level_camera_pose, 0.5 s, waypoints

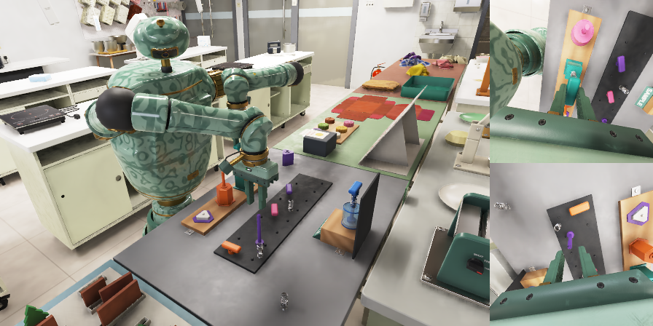R 7 465 678, 0 100 -1, -77 1 64, 28. L -39 432 979, 0 100 0, 81 0 -58, 20. Base. Camera 616, -2 46 89, 100 5 0
R502616420500600499423501564028 L490608495500600500581500442020 B500500500

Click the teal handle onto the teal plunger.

R503617419500600500423500564028 L491608494500600500581500442000 B501500500
